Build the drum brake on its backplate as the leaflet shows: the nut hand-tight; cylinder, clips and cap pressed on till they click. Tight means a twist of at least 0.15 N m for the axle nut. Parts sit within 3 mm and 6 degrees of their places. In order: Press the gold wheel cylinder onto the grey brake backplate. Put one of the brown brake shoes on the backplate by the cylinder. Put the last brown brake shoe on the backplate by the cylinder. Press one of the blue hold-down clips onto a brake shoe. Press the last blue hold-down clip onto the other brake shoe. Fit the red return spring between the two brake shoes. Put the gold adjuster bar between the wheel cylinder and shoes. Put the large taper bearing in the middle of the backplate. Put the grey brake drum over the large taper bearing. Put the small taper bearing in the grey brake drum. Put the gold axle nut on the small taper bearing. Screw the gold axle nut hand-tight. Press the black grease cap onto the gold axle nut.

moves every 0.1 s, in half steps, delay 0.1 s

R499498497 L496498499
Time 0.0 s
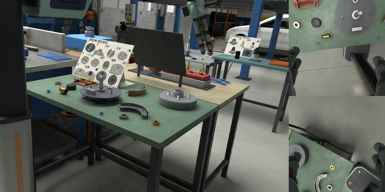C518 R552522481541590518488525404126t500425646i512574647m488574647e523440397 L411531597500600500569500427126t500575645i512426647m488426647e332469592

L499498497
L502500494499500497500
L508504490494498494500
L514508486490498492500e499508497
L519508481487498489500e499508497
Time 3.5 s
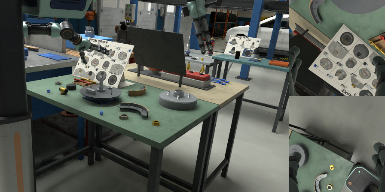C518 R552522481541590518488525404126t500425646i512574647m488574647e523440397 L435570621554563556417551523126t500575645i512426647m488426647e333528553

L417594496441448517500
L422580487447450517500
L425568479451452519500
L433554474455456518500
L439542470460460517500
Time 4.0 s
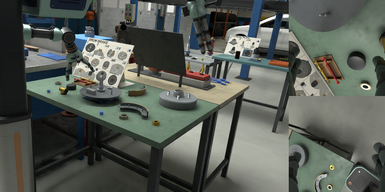C518 R552522481541590518488525404126t500425646i512574647m488574647e523440397 L412596617519594529417531454126t500575645i512426647m488426647e336530556

L445532470464464517500
L451524470469468516500
L461518473472472513500
L467512473476476513500
L472508477481480510500
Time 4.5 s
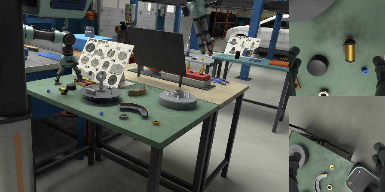C518 R552522481541590518488525404126t500425646i512574647m488574647e523440397 L399604609500600503433502426126t500575645i512426647m488426647e338530559

L479504482484484509500
L486502486489490507500
L491500490494494504500
hold
hold
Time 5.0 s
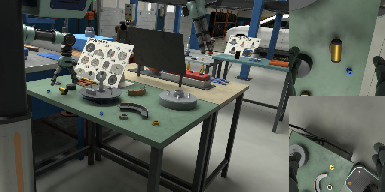C518 R552522481541590518488525404126t500425646i512574647m488574647e523440397 L395605605494600492441490420126t500575645i512426647m488426647e339530560

L498498499500500500500
hold
L498498499
L496498499
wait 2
Lt500499500i500501500m500501500
Lt500491500i500509500m500509500
Lt500488500i500512500m500512500
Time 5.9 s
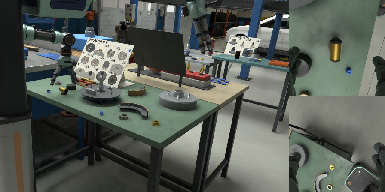C518 R552522481541590518488525404126t500425646i512574647m488574647e523440397 L395605605494599492442490419126t500575645i512426647m488426647e339530560

Lt500489500i500511500m500511500
Lt500491500i500511500m500511500
Lt500493500i500511500m500511500
Lt500494500i500511500m500511500
Lt500494500i500511500m500511500
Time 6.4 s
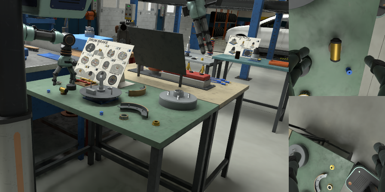C518 R552522481541590518488525404126t500425646i512574647m488574647e523440397 L395605605494599492442490419097t500559646i512445647m488445647e339530560

Lt500494500i500511500m500511500
Lt500493500i500511500m500511500
Lt500492500i500511500m500511500
Lt500491500i500512500m500512500
Lt500491500i500512500m500512500
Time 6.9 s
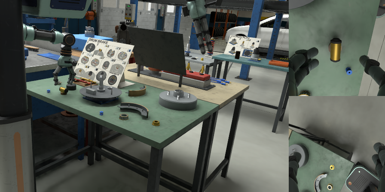C518 R552522481541590518488525404126t500425646i512574647m488574647e523440397 L395605605494599492442490419072t500549646i512460647m488460647e339530560

Lt500491500i500511500m500511500
Lt500491500i500506500m500506500
Lt500489500i500504500m500504500
Lt500488500
Lt500492498i500508498m500508498
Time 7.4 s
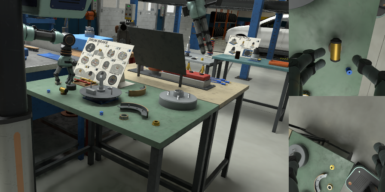C518 R552522481541590518488525404126t500425646i512574647m488574647e523440397 L395605605494599492442490419046t500535646i512472647m488472647e339530560

Lt500496500i500501500m500501500
Lt500498500
hold
Lt500499500i500498500m500498500
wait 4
L499512497
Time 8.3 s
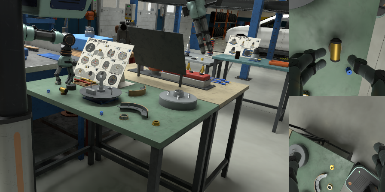C518 R552522481541590518488525404126t500425646i512574647m488574647e523440397 L395605605494599492442490419038t500528646i512473647m488473647e339530560

L497534497498500499500
L499544496
L499542497
L500530500
L498512499
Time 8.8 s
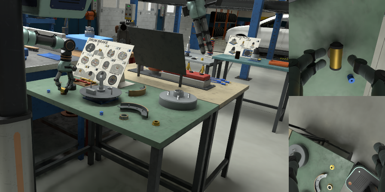C518 R552522481541590518488525404126t500425646i512574647m488574647e523440397 L395613605494599491442489420038t500528646i512473647m488473647e343534557

hold
hold
Lt500499500i500501500m500501500
Lt500495500i500505500m500505500
hold
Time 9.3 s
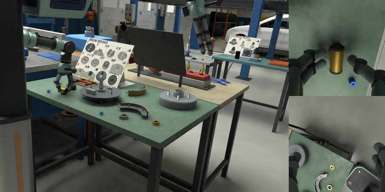C518 R552522481541590518488525404126t500425646i512574647m488574647e523440397 L395615605494599491442489420038t500528646i512473647m488473647e344535556

Lt500495500i500505500m500505500
Lt500495500i500505500m500505500
Lt500495500i500505500m500505500
Lt500495500i500505500m500505500
Lt500495500i500505500m500505500
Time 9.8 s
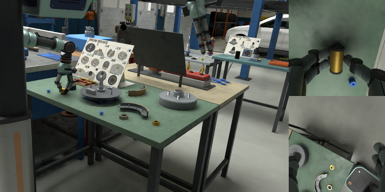C518 R552522481541590518488525404126t500425646i512574647m488574647e523440397 L395615605494599491442489420023t500520646i512480647m488480647e344535556

Lt500494498i500505499m500505499
Lt500482492i500514495m500514495
Lt500472485i500522490m500522490
Lt500470483i500524489m500524489
Lt500470484i500525489m500525489
hold
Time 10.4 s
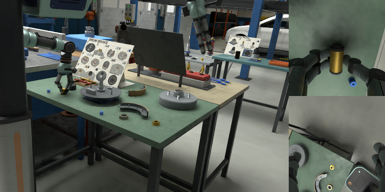C518 R552522481541590518488525404126t500425646i512574647m488574647e523440397 L395615605494599491442489420018t500517645i512482647m488482647e344535556

hold
L498478499
L500454500
L504426499
L517412500
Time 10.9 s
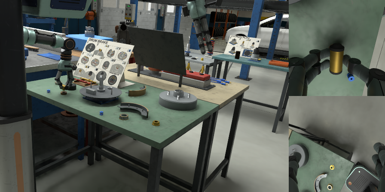C518 R552522481541590518488525404126t500425646i512574647m488574647e523440397 L395609605494599491442489420018t500517645i512482647m488482647e342533557

L547428504
L582450508
L601470508
L605478510
L607482511
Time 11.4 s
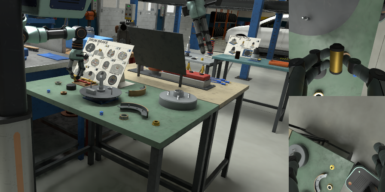C518 R552522481541590518488525404126t500425646i512574647m488574647e523440397 L410595607494599491442489420017t500517645i512482647m488482647e352537561

L603482509
L601482508
L605482510502500501500
L605484510
L603492509
